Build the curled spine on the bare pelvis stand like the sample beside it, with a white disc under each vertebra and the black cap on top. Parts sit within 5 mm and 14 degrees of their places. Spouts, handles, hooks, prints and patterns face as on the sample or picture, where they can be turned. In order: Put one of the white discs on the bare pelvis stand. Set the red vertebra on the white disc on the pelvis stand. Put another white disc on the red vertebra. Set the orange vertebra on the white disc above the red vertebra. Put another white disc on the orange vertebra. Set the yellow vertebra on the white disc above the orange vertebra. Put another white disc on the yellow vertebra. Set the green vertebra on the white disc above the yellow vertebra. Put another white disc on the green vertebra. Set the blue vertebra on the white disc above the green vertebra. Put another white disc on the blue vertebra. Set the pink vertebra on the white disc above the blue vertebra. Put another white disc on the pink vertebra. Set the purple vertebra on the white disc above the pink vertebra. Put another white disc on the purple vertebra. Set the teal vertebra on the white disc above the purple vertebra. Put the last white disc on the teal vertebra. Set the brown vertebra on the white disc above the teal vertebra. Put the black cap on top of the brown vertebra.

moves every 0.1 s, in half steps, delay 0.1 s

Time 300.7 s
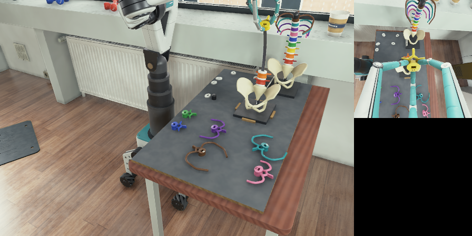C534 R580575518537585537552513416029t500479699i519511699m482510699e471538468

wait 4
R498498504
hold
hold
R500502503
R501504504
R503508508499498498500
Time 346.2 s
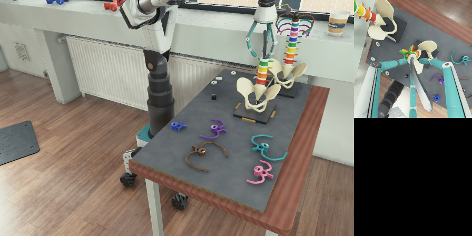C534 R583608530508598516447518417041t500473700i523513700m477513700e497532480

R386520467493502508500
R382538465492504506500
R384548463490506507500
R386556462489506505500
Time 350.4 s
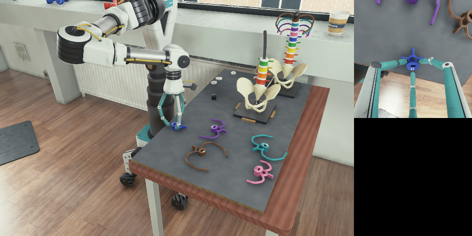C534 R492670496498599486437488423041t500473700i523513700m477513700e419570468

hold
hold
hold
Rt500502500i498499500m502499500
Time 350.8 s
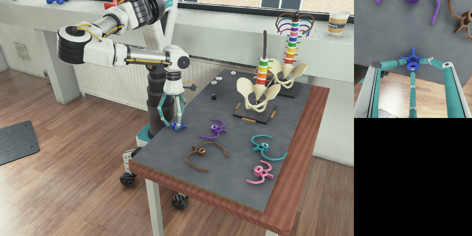C534 R492670496498599486437488423041t500473700i523513700m477513700e419570468

Rt500506500i494497500m506497500
hold
Rt500506500i494497500m505497500
Rt500501499i499499499m505497499
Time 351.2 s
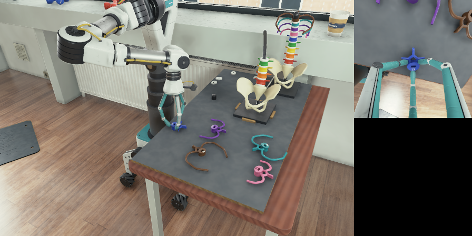C534 R492670496498599486437488423031t500478700i519512700m482511700e419570468

Rt500502499i497498499m502499499
Rt500507498i492494497m507496498
Rt500512497i486492495m511494496
Rt500510497i488492496
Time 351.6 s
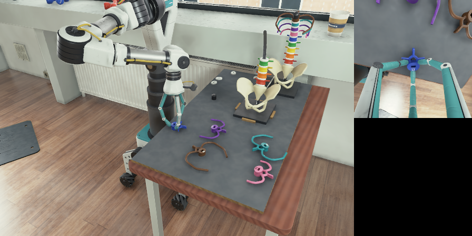C534 R492670496498599486437488423029t500479700i519511700m483510700e419570468

Ri488492496
hold
hold
R500488503
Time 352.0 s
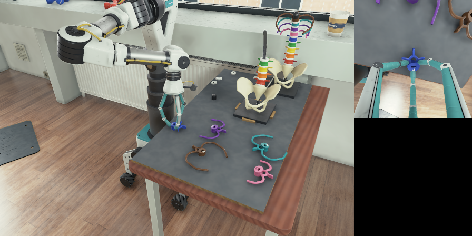C534 R492670496498599486437488423028t500480699i518511700m484510700e419570468

R502474503
R508450504502498499500
R516428505502494499500
R534408510505484496500
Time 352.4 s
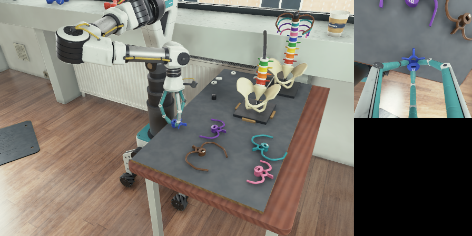C534 R493665496498599487437489423028t500480699i518511700m484510700e418570468

R554396513509476496500
R572390517512468493500
R582390517514466492500
R587392518515462489500
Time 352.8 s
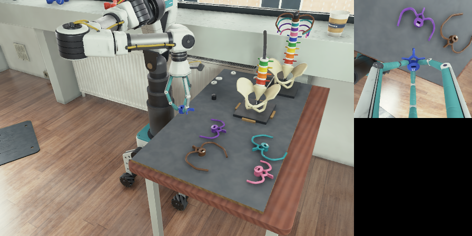C534 R502648498502600492448495414028t500480699i518511700m484510700e420567467

R587394518513462488500t500510497i486491495m513493495
R589394519515462487500t500511497i485490495m514492495
R589396519514462485500t500512497i484489494m515492495
R591396520513460483500t500510498i486491496m512493496
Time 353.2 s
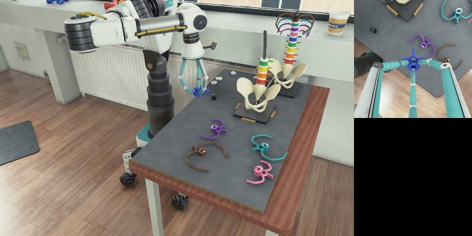C534 R518631501510600502469505405027t500480699i518511700m484510699e429561465

R591398520510460483500t500508498i488492496m510494496
R591398520510460483500m510494497
R591398520510462483500e553460498
R591398520510462480500
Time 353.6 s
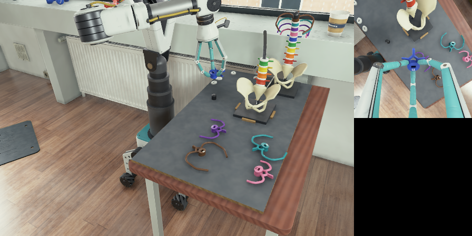C534 R534613504517598512493513401028t500480700i518511700m484509699e439554463

R591398520509462478500
R591398520508462477500
R593400521508462477500
R593402521507462475500e559472506
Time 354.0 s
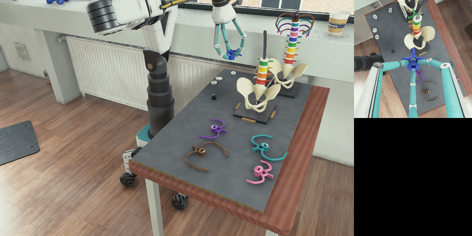C534 R550596508525594522517518403028t500480700i518511700m484510700e449548464

R594404523507464475500
R588410522504466475500
R584418523502468476500
R574434523502472479500
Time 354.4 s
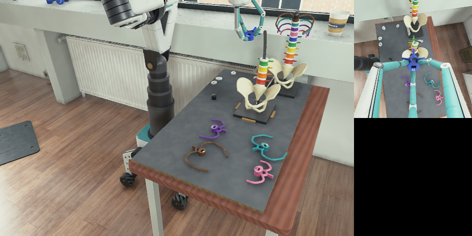C534 R567580512532590531539517410028t500480700i518511700m484510700e461542465

R562450524501478482500
R548476525502486486500
R535496524501490492500
R523510521501496494500
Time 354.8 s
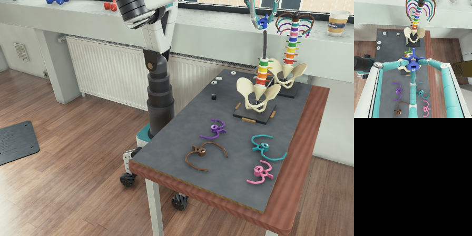C534 R577573516536586536552514416028t500480700i518511700m484510700e470541467

R513514518
R504512512
hold
hold
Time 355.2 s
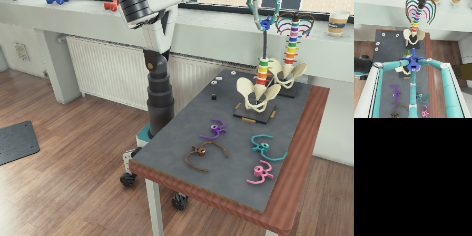C534 R580575518537585537553513416028t500480700i518511700m484510700e472542467

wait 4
R498498504e496496501
hold
hold
hold
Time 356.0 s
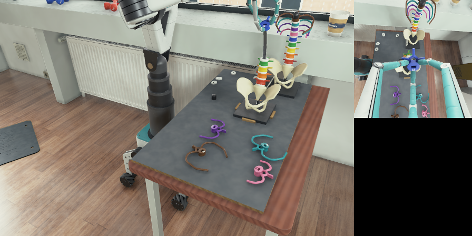C534 R580575518537585537553513416028t500480700i518511700m484510700e472541467

hold
R498500504
R499504506
R500508507502500499500
R503510510
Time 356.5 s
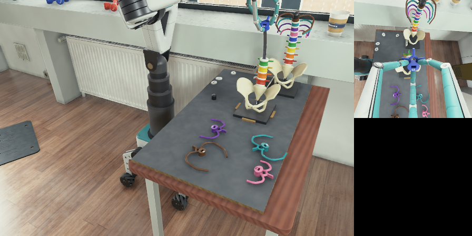C534 R580576518537585537553513416028t500480700i518511700m484510700e472541467

R503512510
R504512512
R504514512
R505516514
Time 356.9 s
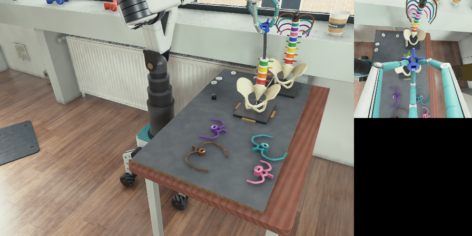C534 R580578519538585538553513416028t500480700i518511700m484510700e472542467

R507522517496500501500
R511528525492500503500
R514538529486500508500
R518548534483500510500
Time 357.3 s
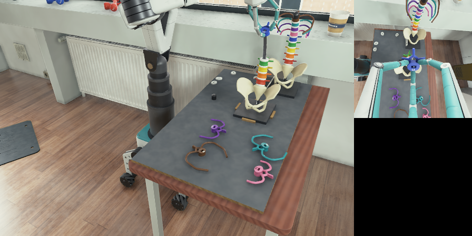C534 R582583522537586535553512416028t500480700i518511700m484510700e474543467

R518558539478500514500
R520566540475500513500e559476526
R518568539475500513500
R518566534475500513500
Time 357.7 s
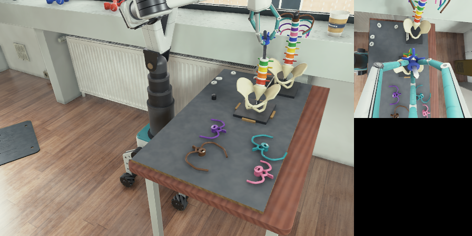C534 R585593527530592524553505415028t500480700i518511700m484510700e483540470

R514560529478500511500
R511554525480500510500
R507544520483502507500
R506536515488500507500
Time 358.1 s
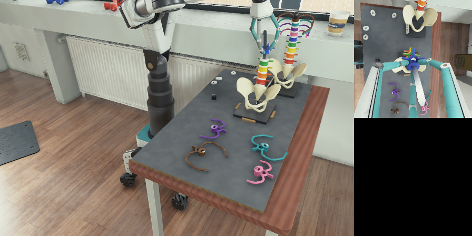C534 R587604531523596512553498415028t500480700i518511700m484510700e493537475

R504526512491500504500
R503518508494500505500
R499508506
hold
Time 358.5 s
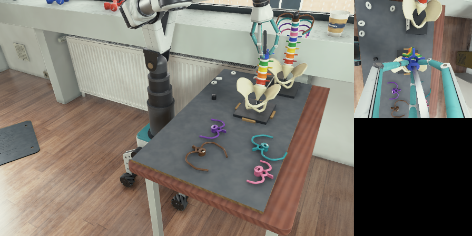C534 R588609532520598507552495415028t500480700i518511700m483510700e498536478

R498500504
R500498503
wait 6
Rt500504499i493496498m505497498
R500500503t500501500i500500501m500500501
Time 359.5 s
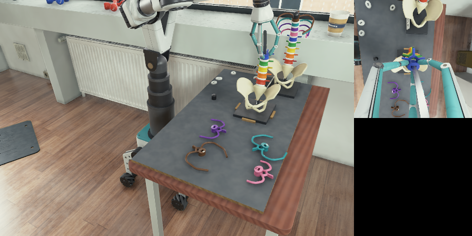C534 R588609532520598507552495415028t500480700i518511700m483510700e499536479

Rt500499500i501500500m499501500
Rt500498500i501500500m499501500
Rt500498500i502501499m498501499
Rt500497500m498501500
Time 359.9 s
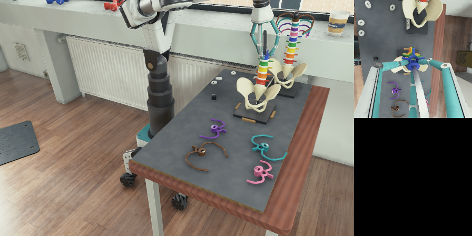C534 R588610532520598507552495415031t500478700i520512700m482511700e499536479

Rt500495500i504502500m495503500
Ri503501500
hold
hold
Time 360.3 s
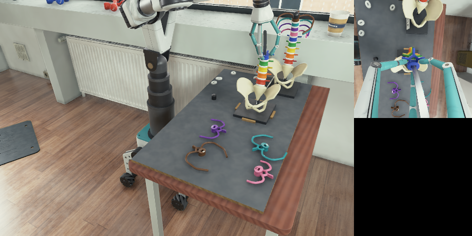C534 R588610532520598507552495415040t500473700i523514700m477513700e499536479

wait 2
R497486502
R495478504
R490472510
R484478519498500501500
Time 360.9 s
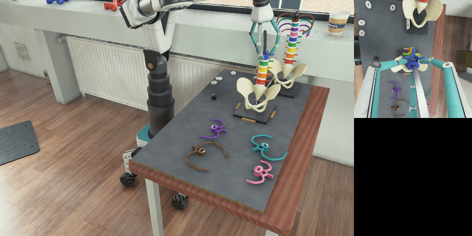C534 R587608532520598507552495415042t500473700i523514700m476514700e498536479

R475494541497498502500e500484507
R465512560498498504500
R451536583498496507500
R444552596498498507500
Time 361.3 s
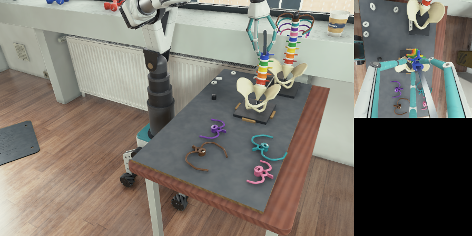C534 R584607537519598506553495415042t500473700i524514700m476514700e499533480

R438568602496496508500
R437574603497496510500e547504530
R438578602497496510500
R439580599497498510500
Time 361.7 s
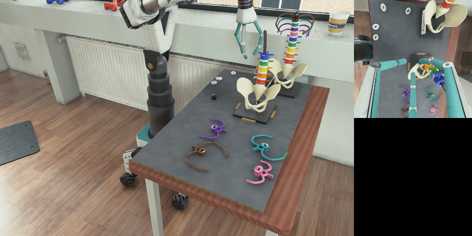C534 R574617553515599504555495417042t500473700i524514700m476514700e505533484

R439584599497498510500
R439584597497496510500
R439586597499496508500e569522556
R438586595499496508500
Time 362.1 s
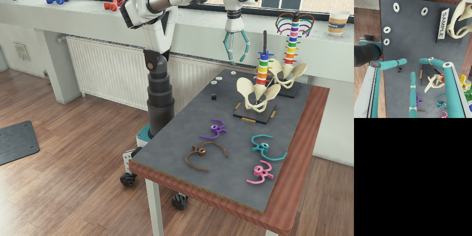C534 R563632569509600502556497417042t500473700i524514700m476514700e516535493

R440586594499498508500
R440588594499496508500
R445586585498498507500
R452580577498496507500
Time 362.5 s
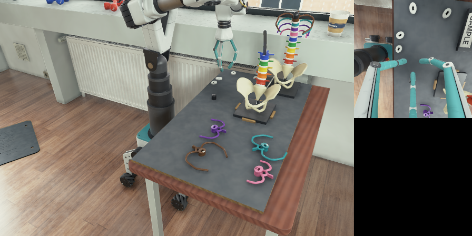C534 R553647585504600501558499419042t500473700i524514700m476514700e529540505

R462570560
R472560543498498504500e534536547
R483546527e521524529
R491532514
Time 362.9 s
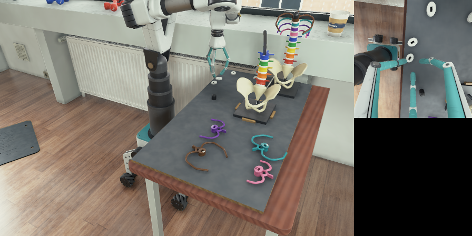C534 R546660596501600500559499420042t500473700i524514700m476514700e539547517

R495518506
hold
hold
hold
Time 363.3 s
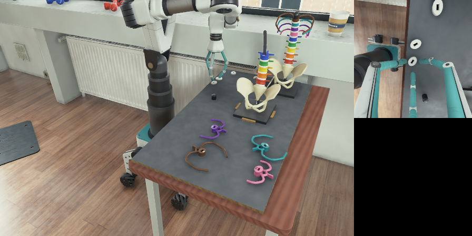C534 R544664597500600500559500420042t500473700i524514700m476514700e540549520

hold
hold
R501498502
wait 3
R500506503500502500500
R501514504
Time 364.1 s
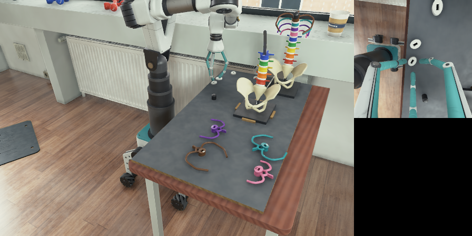C534 R545664597500600500560500420042t500473700i524514700m476514700e540549519

R501526504500504500500
R501530504
R500530503
R500524503
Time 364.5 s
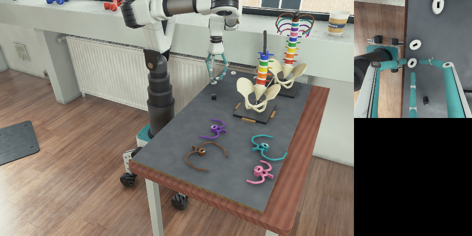C534 R545668597500600500558500419042t500473700i524514700m476514700e541552520

R500518503
R500512503
hold
R498502501
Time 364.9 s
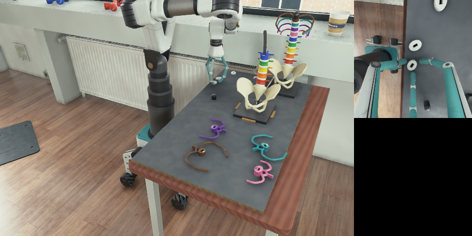C534 R545672597500600500558500418042t500473700i524514700m476514700e542554521

hold
hold
Rt500506500i495497500m505497500
R500498503
Rt500506500
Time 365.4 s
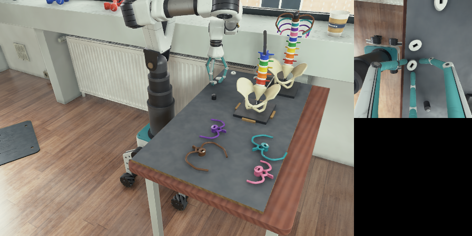C534 R545672597500600500558500418037t500476700i523513700m478513700e542554521

Rt500506500i495497500m505497500
Rt500506500i495497500m505497500
Rt500501500i495497500m501499500
Rt500504498i496498498m504497498
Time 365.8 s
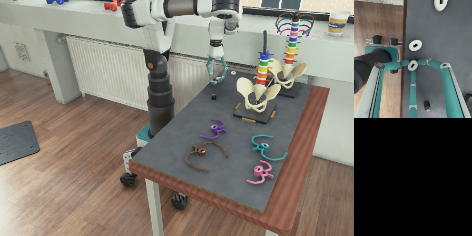C534 R545672597500600500558500418028t500481700i518510700m482511700e542554521

Ri496497498m506496498
hold
Rm505497498
hold
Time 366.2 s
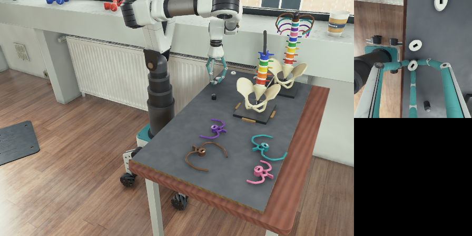C534 R545672597500600500558500418027t500481699i518510700m482511700e542554521

hold
hold
R498488501
R500474500
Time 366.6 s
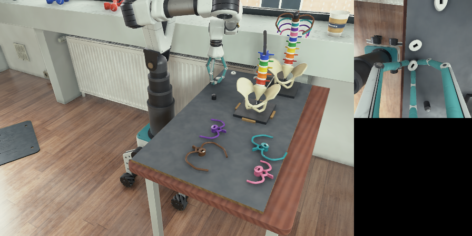C534 R545672597500600500558500418027t500481699i518510700m482511699e542554521

R501448494502502499500i496498499m504496499
R503428483503506498500
R509406461508514497500
R514396438509522496500
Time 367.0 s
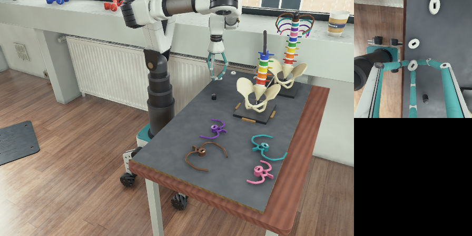C534 R545663596501600501556500417027t500481699i517510700m482511700e540550518

R521390420514528495500
R521392410514532495500e393450380
R521392407516534495500e379458383
R523394406516534495500e375468393
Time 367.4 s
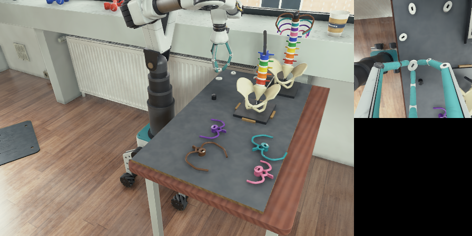C534 R549645582505600508542506410027t500481699i517510700m482511700e526541499

R526396407518534497500e370482397
R527398406518534497500
R527398406518534497500
R527398406519534499500
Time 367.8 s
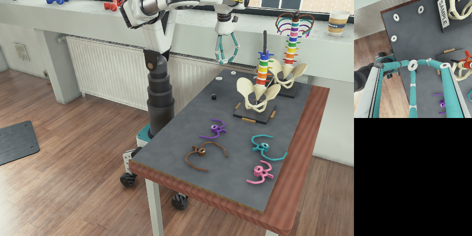C534 R554625565511598519521516404027t500481699i517510700m482511700e499536479

R526398404519534499500
R529398404520534500500
R529398404520534500500e408508466
R532400405521532502500e421508474
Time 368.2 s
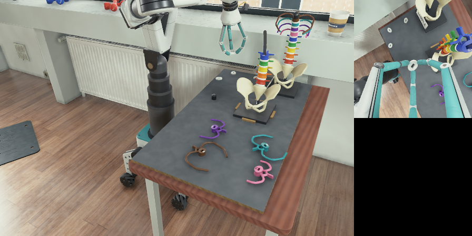C534 R559610550515595527504526404027t500481699i517510700m482511700e485538472

R532400405521532502500e434506481
R536400407522532503500e449508485
R539400407522534503500e463506490
R543402409522534503500e479502495
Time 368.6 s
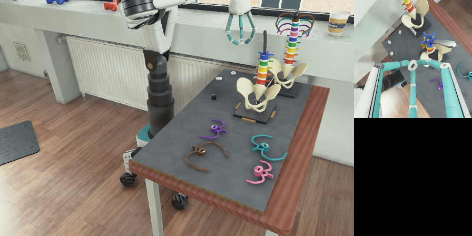C534 R565593534520591536486539409027t500481699i517510700m482511700e473539468

R547410419521532505500e492498499
R548422427521528505500e507496502
R547440446518522504500e515498504
R543458461514518502500e518500504
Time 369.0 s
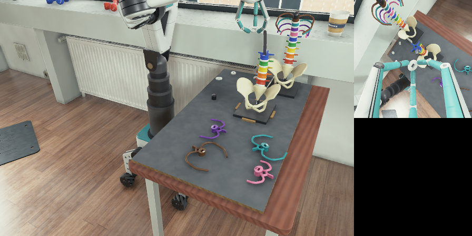C534 R573578520524587544469550419027t500482699i517510700m482511700e471538468

R536480481510514503500
R530498498506510501500
R522510509
R512516513
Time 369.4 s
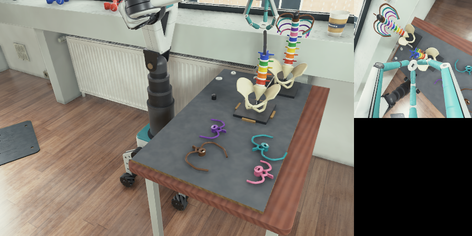C534 R579575517527584547462554425027t500482699i517510700m482511700e475538469

hold
hold
R499500506
hold
hold
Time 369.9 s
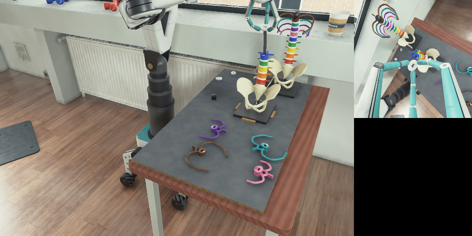C534 R580577518527584547462554425027t500482699i517510700m482511700e476539469

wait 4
R500500507500502500500
R500502510499504498500
R501506512
R501508512
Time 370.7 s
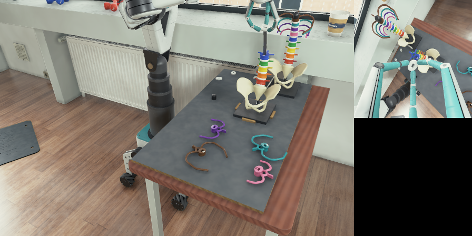C534 R581578518528584546461554425027t500482699i517510700m482511700e476539469

R503512510
R504514512
R505514514
R506516515498500501500
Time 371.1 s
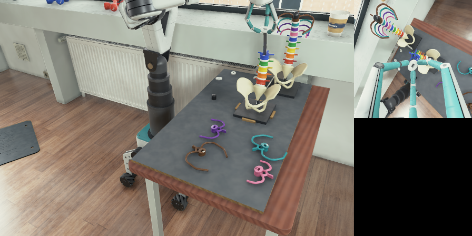C534 R581580520528584546461554426027t500482699i517510700m482511700e476539468

R509522518494500505500
R512532526489500505500
R516542533484500509500
R517552537478500511500e545480521
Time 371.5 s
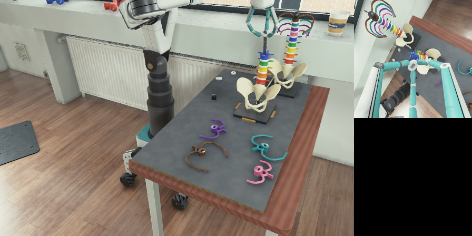C534 R583585522526586543459550424027t500482699i517510700m482511700e478539469

R518560539477500512500e552476527
R518564539475500513500
R515562534477500512500
R513556528478500511500
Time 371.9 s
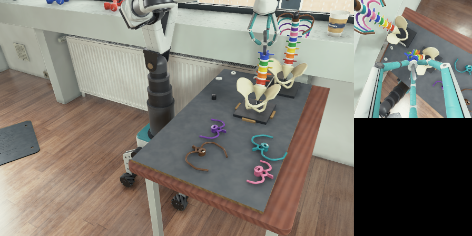C534 R586595527520593531456537418027t500482699i518511700m482511700e487535473

R509546523483500510500
R506538518486500508500
R505528514491500504500
R503520510492500503500
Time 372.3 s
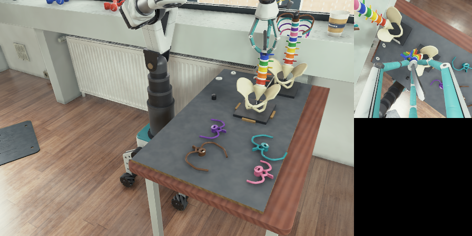C534 R587604530514597521455525415027t500482699i518510700m482511700e495533478

R500510507
hold
hold
hold
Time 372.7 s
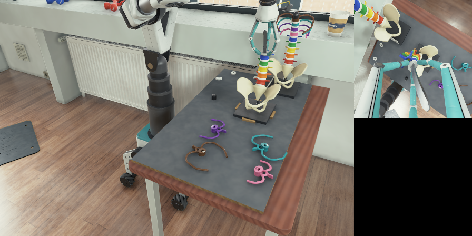C534 R587606531513597519454523414027t500482699i518510700m482511700e497533479

Rt500503500i497497499m503497499
R500498503t500501500i499499500m501499500
Rt500499500i500501500m499500500
R500500503i501501500m499501500
